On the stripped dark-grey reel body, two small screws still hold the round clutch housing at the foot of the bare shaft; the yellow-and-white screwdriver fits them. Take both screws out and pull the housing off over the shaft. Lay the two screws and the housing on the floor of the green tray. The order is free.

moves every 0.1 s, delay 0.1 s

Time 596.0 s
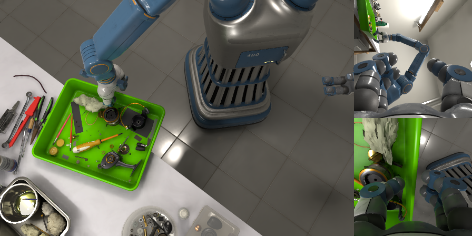C572 R450710341501600500532500595024t500476616i515523617m485523617e506607364 L615677334407466487535407489046t500535616i515466617m485466617e687636388

R500504500
hold
hold
Rt500502500i500498500m500498500
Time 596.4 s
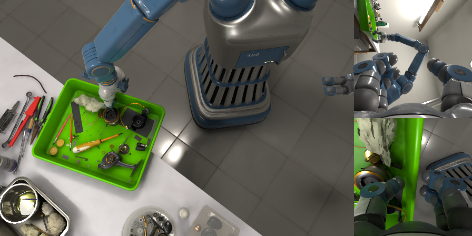C572 R450712341500600500532500595024t500476616i515523617m485523617e505608363 L615677334407466487535407489046t500535616i515466617m485466617e687636388

Rt500505500i500495500m500496500
hold
Rt500505500i500495500m500496500
Rt500505500i500495500m500495500
Rt500505500i500495500
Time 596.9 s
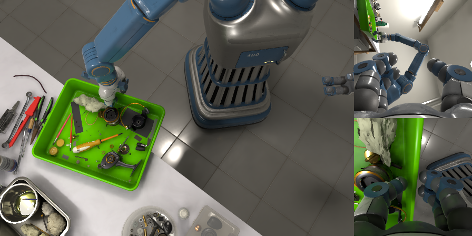C572 R450712341500600500532500595015t500481616i515518617m485519617e505608363 L615677334407466487535407489046t500535616i515466617m485466617e687637388

Rt500505500i500494502m500495500
Rt500505500i500493503m500494502
Rt500499500i500492501m500494503
Rt500499500i500492499m500492501
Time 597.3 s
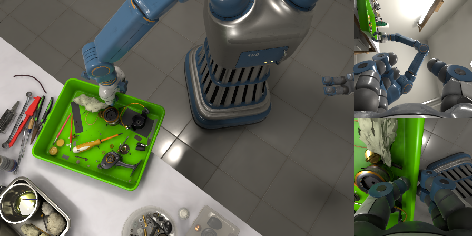C572 R450712341500600500532500595006t500485616i515513621m485514619e505608363 L615677334407466487535407489046t500535616i515466617m485466617e687637388

hold
Rt500504498i500497498m500495497
Rt500510494i500493496m500493495
Rt500515491i500489494m500488492
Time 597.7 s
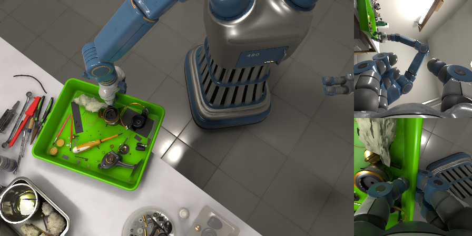C572 R450712341500600500532500595003t500484616i515509620m485510620e505608363 L615677334407466487535407489046t500535616i515466617m485466617e687637388

Rt500516490i500489494m500487491
Ri500489494m500491494
hold
R500498501t500513491i500488493
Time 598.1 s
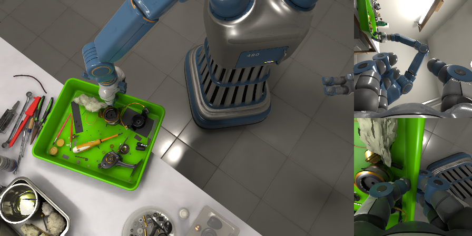C572 R450712341500600500532500595000t500487615i515508619m485507618e505608364 L615677334407466487535407489046t500535616i515466617m485466617e687637388

hold
hold
hold
hold
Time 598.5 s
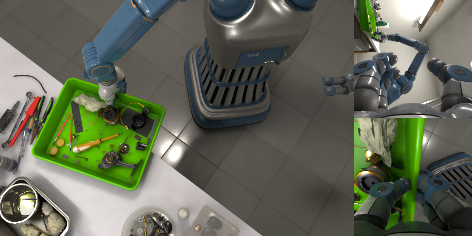C572 R450712341500600500532500595000t500487615i515508619m485507618e505608364 L615677334407466487535407489046t500535616i515466617m485466617e687637388

R501499499
R501499497
R501499496500501500500
R501499493500502500500
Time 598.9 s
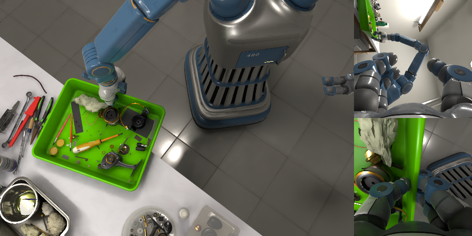C572 R450712341500600500533500594000t500487615i515508619m485507618e505608363 L615677334407466487535407489046t500535616i515466617m485466617e687637388

R502499491
R502499489501502500500
R503499488501503500500
R503499485500503500500
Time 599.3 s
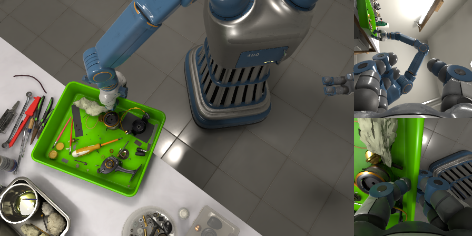C572 R451712336500600500536500593000t500487615i515508619m485507618e507609362 L615677334407466487535407489046t500535616i515466617m485466617e687637388

R503499483500503499500
R503499481501504499500
R504500481501505500500
R504499480500505500500
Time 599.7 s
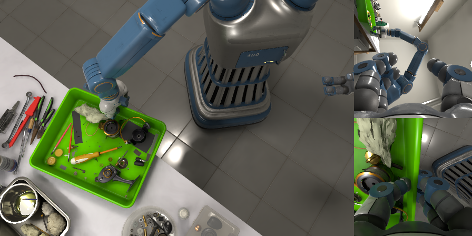C572 R453712329501600500541500591000t500487615i515508619m485508618e508612358 L615677334407466487535407489046t500535616i515466617m485466617e687636388

R504499481500505500500
R503499482501505500500t500513491m499492495
R503499483501505500500
R503499484500504500500
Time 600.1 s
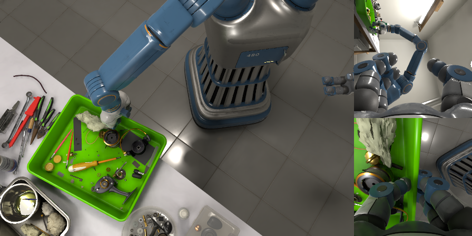C572 R454712320500600500548500588000t500487615i515508619m485508618e511616354 L615677334407466487535407489046t500535616i515466617m485466617e687636388

R503500487500504500500
R502500489500504499500
R501499491
R501499494501502500500
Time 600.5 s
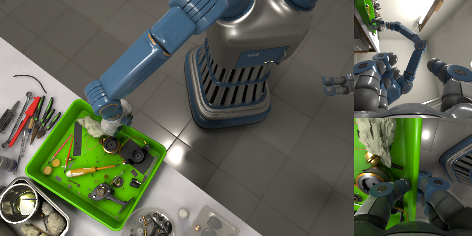C572 R455712314500600499553500585000t500488615i515508619m485508618e512620352 L615677334407466487535407489046t500535616i515466617m485466617e687636388

R501499495
R501499496500501500500
R500499498
hold
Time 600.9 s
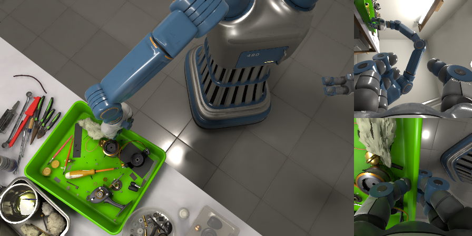C572 R456712312500600500555500583000t500488615i515508619m485508618e512621351 L615677334407466487535407489046t500535616i515466617m485466617e687637388

hold
R500499500
hold
hold
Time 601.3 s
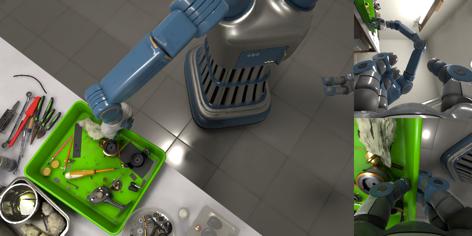C572 R456712312500600499555500583000t500488615i515508619m485508618e512621351 L615677334407466487535407489046t500535616i515466617m485466617e687637388

R500499499
R500499499501501500500
R501499498501502500500i499488493m500493496
R502499497500503499500
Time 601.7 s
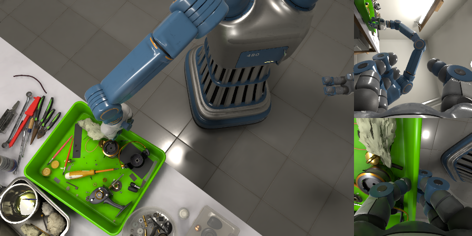C572 R456712312500600500556500583000t500488615i515508619m485508618e512621351 L615677334407466487535407489046t500535616i515466617m485466617e687637388

R502499497500503499500
R501499497501503500500
R501499497
R501499497500502500500
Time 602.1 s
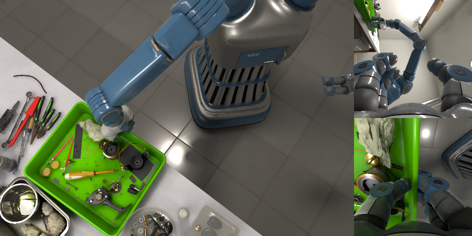C572 R456712310500600500560500580000t500488615i515507619m486509618e513622350 L615677334407466487535407489046t500535616i515466617m485466617e687637388

hold
hold
hold
Rt500507496i499494497m500496498
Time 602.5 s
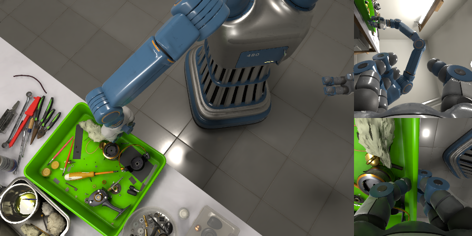C572 R457712310500600499561500579000t500488615i515507619m486509619e513622350 L615677334407466487535407489046t500535616i515466617m485466617e687637388

R500499500t500499500i500499500m500499500
Ri500502498m500504500
Rt500499500i500503498m500503498
Rt500499499i500500495m500505499
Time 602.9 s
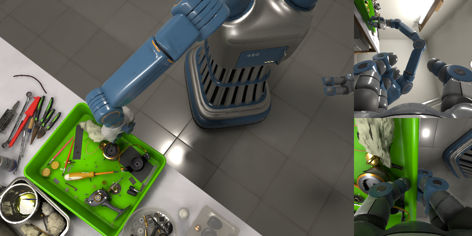C572 R457712310500600500561500579003t500485616i516511621m486510619e513623350 L615677334407466487535407489046t500535616i515466617m485466617e687637388

Rt500498499i500501495m500504498
Rt500491500i500513497m500511499
Rt500490501i500516499m499512500
Rt500491501i499517499m499509500
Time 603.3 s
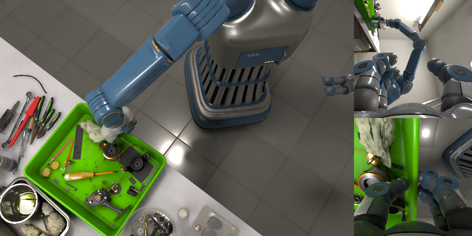C572 R457712310500600500561500579012t500481615i516515616m486517617e513623350 L615677334407466487535407489046t500535616i515466617m485466617e687637388

Ri500509501
Ri500503501m500503500
Ri500499502
R500497500
R500491500
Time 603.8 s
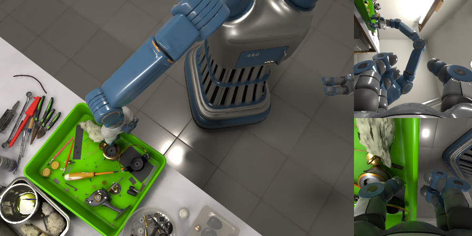C572 R457711310500600500561500579028t500474616i515526617m485524617e513623350 L615677334407466487535407489046t500535616i515466617m485466617e687637388

R500481501
R501472502
R505466507
R511463516
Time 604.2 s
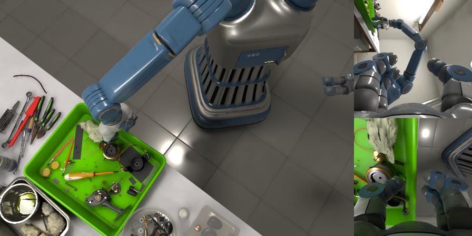C572 R457704310500600500561500579028t500474616i515524618m485525617e514619352 L615677334407466487535407489046t500535616i515466617m485466617e687637388

R517465525t500494500i500506500m500506500
R521470532t500488500i500512500m500511500
R523473534t500487500i500513500m500513500
R524474535t500491500e522469530
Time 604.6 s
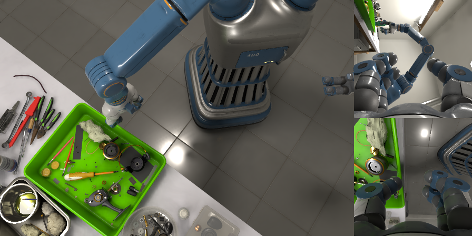C572 R463689320500600499561501579037t500469616i515528618m485529617e521604362 L615677334407466487536407489046t500535616i515466617m485466617e687637387

R522477533e526477524
R519480528e525483519
R516483523e523490513
R512487518e520494509
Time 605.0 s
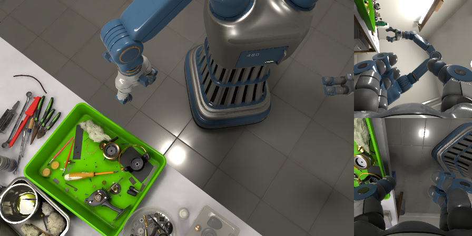C572 R473679334500600499561501579054t500461616i515537618m485538617e531592374 L615677334407466487536407489046t500535616i515466617m485466617e687637387

R509491512
R505494508
R503496505
hold
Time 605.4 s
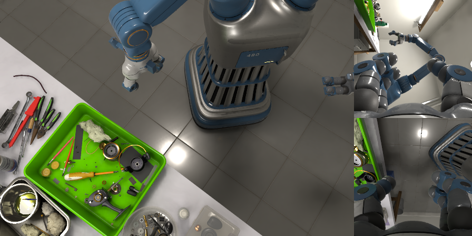C572 R477674340500600500561500579055t500461616i515538618m485538617e537590378 L615677334407466487535407489046t500535616i515466617m485466617e687637388

hold
hold
hold
hold
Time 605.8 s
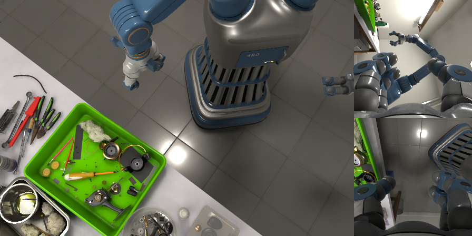C572 R477674340500600500561500579055t500461616i515538618m485538617e538589378 L615677334407466487535407489046t500535616i515466617m485466617e687637388

R500500500
hold
hold
R500500500
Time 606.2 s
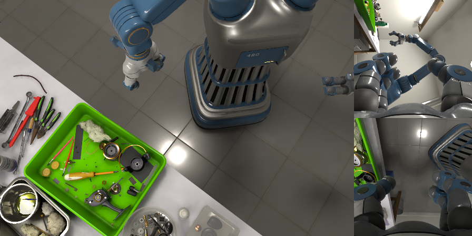C572 R477674340500600500561500579055t500461616i515538618m485538617e538589378 L615677334407466487535407489046t500535616i515466617m485466617e687636388

done
